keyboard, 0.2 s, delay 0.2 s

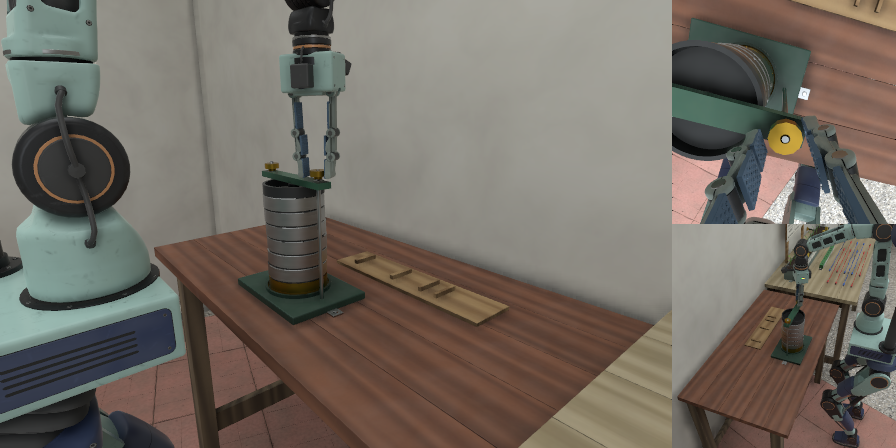R -36 100 735, 1 100 1, 92 0 -39, 37. Base. Camera 373, -1 27 96, 100 2 0

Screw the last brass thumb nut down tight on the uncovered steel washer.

> q24
